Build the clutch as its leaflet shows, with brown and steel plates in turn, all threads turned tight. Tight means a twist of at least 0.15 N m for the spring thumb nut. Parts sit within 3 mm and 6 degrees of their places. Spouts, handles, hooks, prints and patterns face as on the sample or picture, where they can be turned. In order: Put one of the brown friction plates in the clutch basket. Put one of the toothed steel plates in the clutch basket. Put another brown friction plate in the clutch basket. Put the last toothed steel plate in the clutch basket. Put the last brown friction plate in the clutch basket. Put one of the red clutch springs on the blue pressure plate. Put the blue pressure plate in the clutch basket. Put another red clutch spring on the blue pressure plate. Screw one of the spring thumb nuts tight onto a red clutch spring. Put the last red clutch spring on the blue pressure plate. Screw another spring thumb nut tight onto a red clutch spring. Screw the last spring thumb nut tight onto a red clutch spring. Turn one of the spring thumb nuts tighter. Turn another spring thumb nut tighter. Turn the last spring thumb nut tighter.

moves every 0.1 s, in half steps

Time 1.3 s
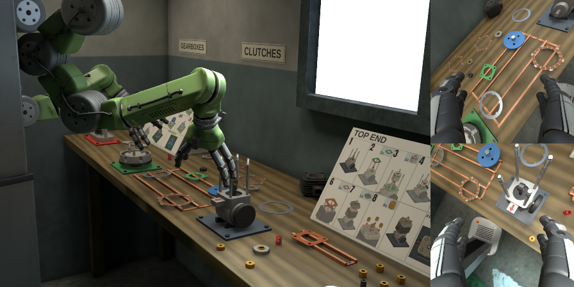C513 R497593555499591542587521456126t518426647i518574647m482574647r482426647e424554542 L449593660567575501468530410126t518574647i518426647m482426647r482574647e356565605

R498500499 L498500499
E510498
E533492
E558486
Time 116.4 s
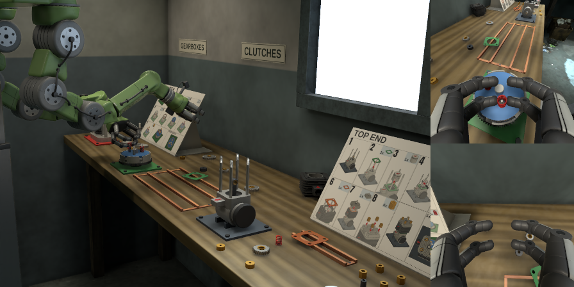C513 R484590722568559544555500416027t519478630i518522630m482522631r482478630e398573634 L420616717563557447436500423012t519514631i518486631m482486631r482515631e325577696

L499524499
L499514499
Lm500503498
hold
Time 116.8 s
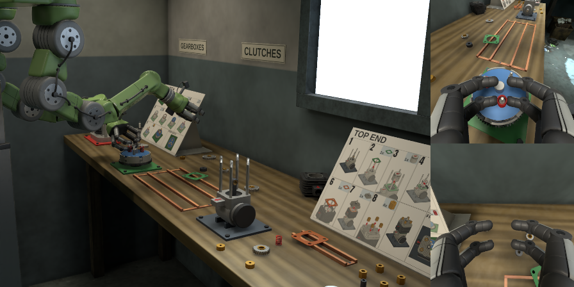C513 R484590722567559544555500416027t519478630i518522630m482522631r482478630e398573634 L420619717563557447436500423012t519514631i518486631m482486631r482515631e326578697

Lr500496499
Lr500496498
L497500500t500501500i500499500m500502498r500497498
Lt500507500i500493500m500496499r500503499
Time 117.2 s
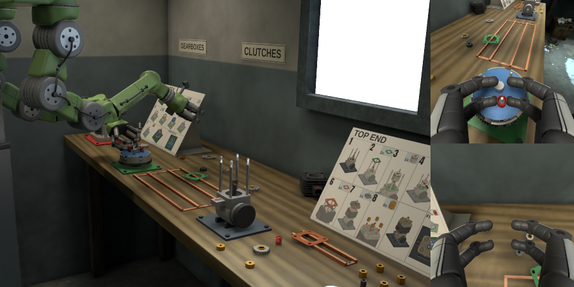C513 R484590722568559544555500416027t519478630i518522630m482522631r482478630e398573634 L420619717563557447436500423013t519515631i518486631m482485630r482514630e325578697

Lt500509500i500491500m500492499r500507499
Lm500492499r500509499
Lm500494500r500507500
Lm500497501r500503501
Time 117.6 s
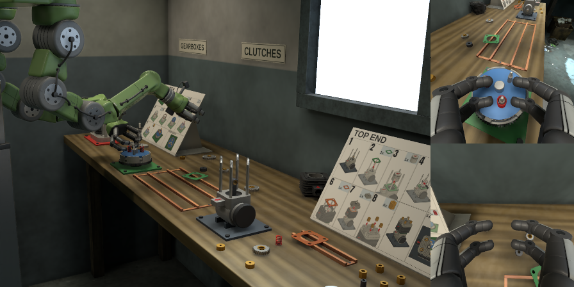C513 R484590722568559544555500416027t519478630i518522630m482522631r482478630e398573634 L420619717563557447436500423029t519523631i518478631m482477629r482523630e325578697

Lr500501501
Lm500500501
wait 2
R499474499 L499482499
R499448499 L500462500
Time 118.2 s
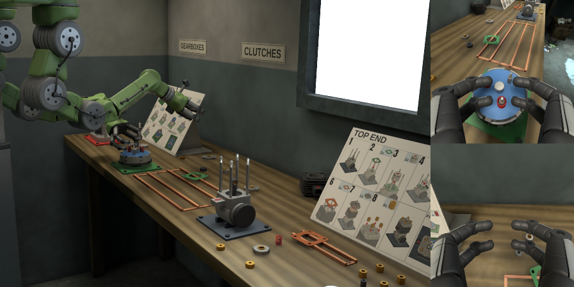C513 R484587722568559544555500416028t519478630i518522630m482522631r482478630e398573634 L420617717563557447436500423030t519523631i518477631m482477630r482523630e325578696

R499430499 L501436501500498500500
R499432499 L505418506500494500500
R499442499 L515400516501484501500
R499458499501500499500 L523392525503476503500
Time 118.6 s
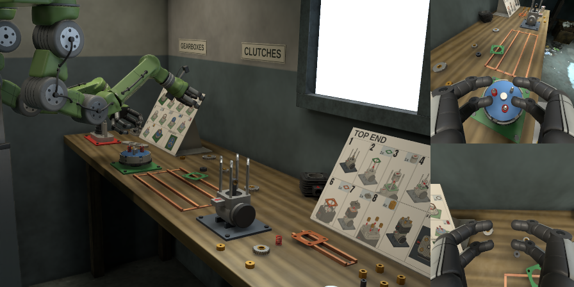C513 R484574722568559544555500416028t519478630i518522630m482522631r482478630e400568637 L422599720566558453442500418030t519523631i518477631m482477630r482523630e325573696

R499476499 L528390531501472501500
L527396530501472501500
L524410527500476500500
L519424521500480500500
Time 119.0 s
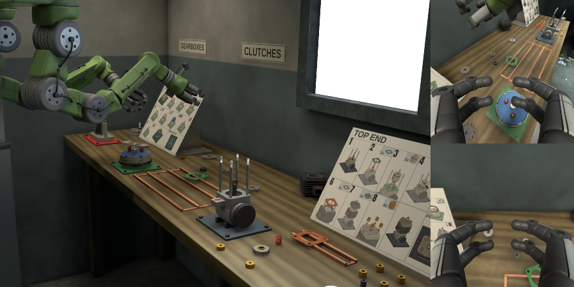C513 R484572722568558545555500416028t519478630i518522630m482522631r482478630e400568637 L428579727573559466458500409030t519523631i518477631m482477630r482523630e328567698

L513444515499486499500
L509460510500490497500
L504478504
L500492500500498500500
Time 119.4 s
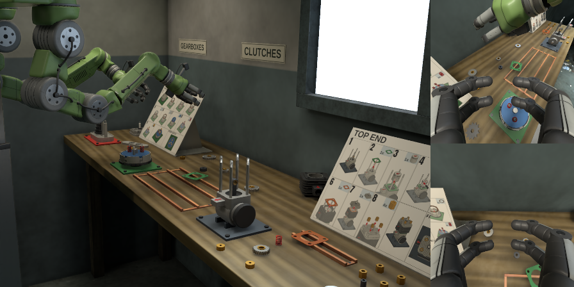C513 R484572722568558545555500416028t519478630i518522630m482522631r482478630e400568637 L430572729575559471464500407030t519523631i518477631m482477630r482523630e330565699

L499498499
hold
hold
B499497499
B498491497
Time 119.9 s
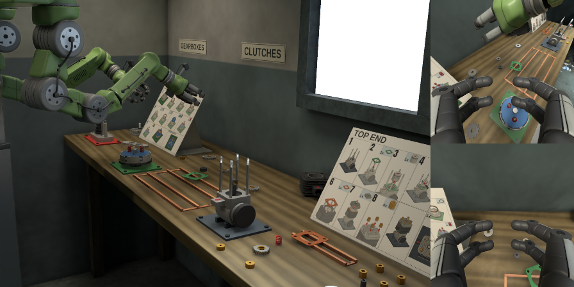C513 R484572721568558545555500416028t519478630i518522630m482522631r482478630e400568637 L430572729575559470464500407030t519523631i518477631m482477630r482523630e330564699

B496484495
B493477493
B491470491
B489463489
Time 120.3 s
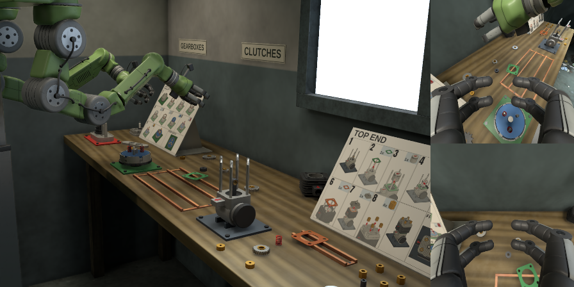C513 R490572711569558543553500415028t519478630i518522630m482522631r482478630e405568628 L437572719575559469462500408030t519523631i518477631m482477630r482523630e336564691

B488458488
B486453486
B485448484
B483443483
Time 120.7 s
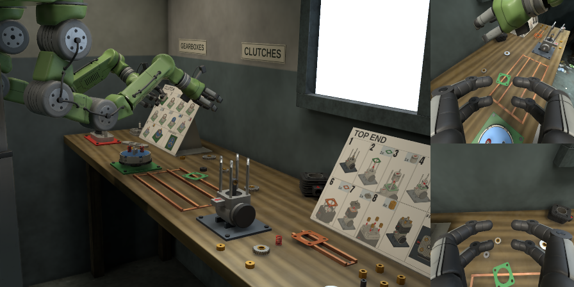C513 R504572688570558540550500413028t519478630i518522630m482522631r482478630e415568608 L450572698574559466458500409030t519523631i518477631m482477630r482523630e348564674

B482439482
B481436481
B480434480
B479432479
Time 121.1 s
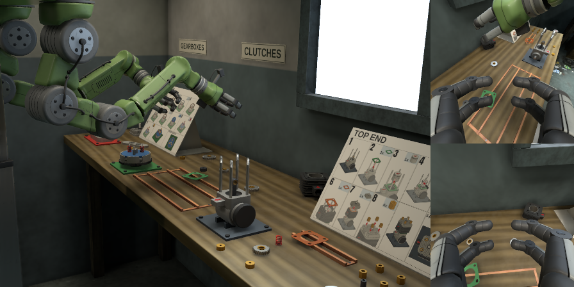C513 R520572655572558537545500411028t519478630i518522630m482522631r482478630e427568580 L467572668572559462453500412030t519523631i518477631m482477630r482523630e364564650

B478430479
B478429479
B479430479
B479431478
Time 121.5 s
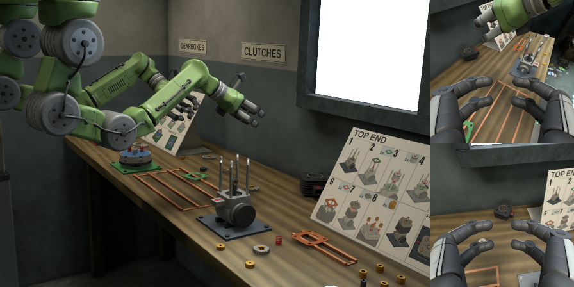C513 R536572617575558532540500408028t519478630i518522630m482522631r482478630e438568548 L484572633569559458448500415030t519523631i518477631m482477630r482523630e380564622

B479432479
B480433480
B481436481
B482440482
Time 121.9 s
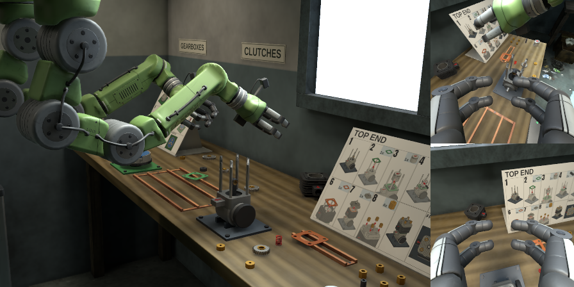C513 R550572580576558528534500406028t519478630i518522630m482522631r482478630e448568517 L499572599566559454443500418030t519523631i518477631m482477630r482523630e394564594

B483444483
B485448484
R496498502 B486454486
B488459488
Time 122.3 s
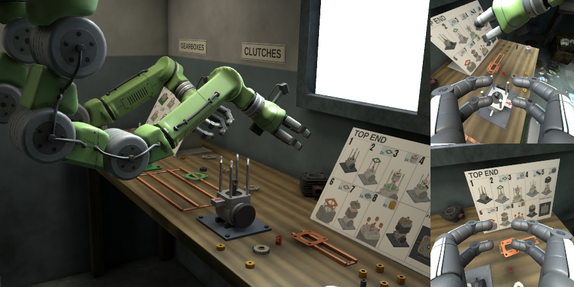C513 R559572550577558524530500405028t519478630i518522630m482522631r482478630e454568493 L509572572564559451439500420030t519523631i518477631m482477630r482523630e404564572

B490465489
B492471491
B493478493
B495484496
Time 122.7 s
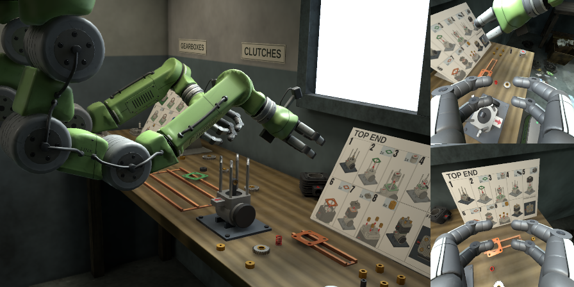C513 R563573533578558522527500404028t519478630i518522630m482522631r482478630e457568478 L514572556563559449437500422030t519523631i518477631m482477630r482523630e409564559

B497491497
hold
hold
hold
